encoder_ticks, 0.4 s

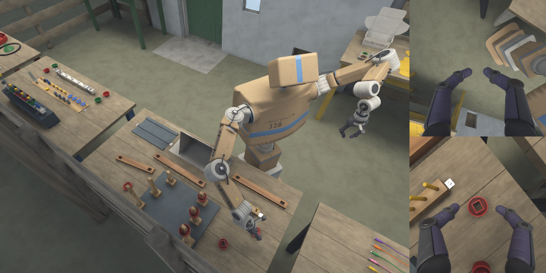R joints 84 49 -114 69 -46 26 129, 449 -354 923, 9 41 -91, 98 -21 0, 70, tips 0 -44 146, 0 43 147. L joints 144 35 -117 126 -73 37 -127, 307 261 1203, 2 4 -100, -53 -85 -5, 20, tips 0 19 146, 0 -18 147. Torso joints 619. Base. Camera 687 -715 2200, -57 23 -79, 42 91 -4
3003,2604,749,2834,1527,2344,3516,70,0,-44,146,0,43,147,3692,2451,714,3480,1218,2468,604,20,0,19,146,0,-18,147,619,0,0,2048

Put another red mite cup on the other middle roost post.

2930,2566,753,2756,1579,2356,3493,70,0,-44,146,0,43,147,3692,2452,714,3480,1218,2469,605,21,0,19,146,0,-19,147,619,0,0,2048
